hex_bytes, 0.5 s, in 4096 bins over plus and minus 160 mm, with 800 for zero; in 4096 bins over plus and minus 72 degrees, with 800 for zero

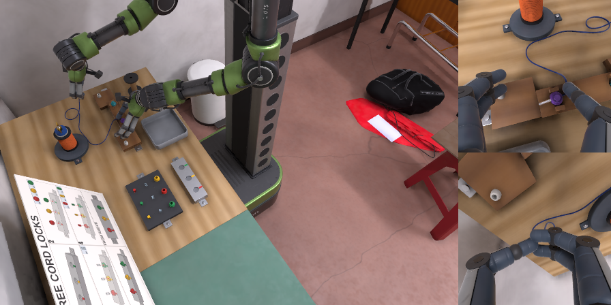R -551 945 894, -24 96 -13, 8 -12 -99, 0, tips 0 -4 129, 12 3 131, -12 4 132. L -385 968 770, -66 71 -25, -25 11 96, 80, tips 0 49 145, 12 -48 146, -12 -48 146. Base. Camera 1018, 0 83 56, 100 0 0

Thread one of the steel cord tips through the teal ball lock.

8517B47A27A27FDBDFFFF8008008008008008008008008008008008008008008005CC8007FF80D800800800800800800800800800
